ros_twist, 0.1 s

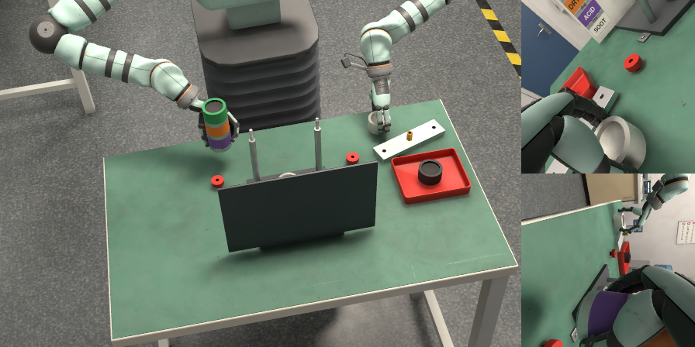R 364 -148 93, 61 4 -79, 0 100 6, 49, tips 12 7 105, 18 69 105, 3 68 105. L 331 257 32, 0 0 -100, -100 1 0, 58, tips 13 -4 105, 18 -75 106, 3 -73 105. Base. Camera 1727 -168 1479, -66 5 -75, 17 98 -8

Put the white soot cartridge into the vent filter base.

right_twist: {linear: {x: 0.000, y: 0.000, z: 0.000}, angular: {x: 0.00, y: 0.00, z: 0.00}}
right_gripper: {position: 0.034}
right_thumb: {thumb_x: 0.000, thumb_y: 0.000, thumb_z: 0.000}
right_index: {index_x: 0.000, index_y: 0.000, index_z: 0.000}
right_middle: {middle_x: 0.000, middle_y: 0.000, middle_z: 0.000}
left_twist: {linear: {x: -0.002, y: 0.003, z: -0.008}, angular: {x: 0.00, y: 0.00, z: 0.00}}
left_gripper: {position: 0.050}
left_thumb: {thumb_x: 0.000, thumb_y: -0.015, thumb_z: 0.000}
left_index: {index_x: 0.000, index_y: 0.015, index_z: 0.000}
left_middle: {middle_x: 0.000, middle_y: 0.017, middle_z: 0.000}
cmd_vel: {linear: {x: 0.000, y: 0.000}, angular: {z: 0.00}}
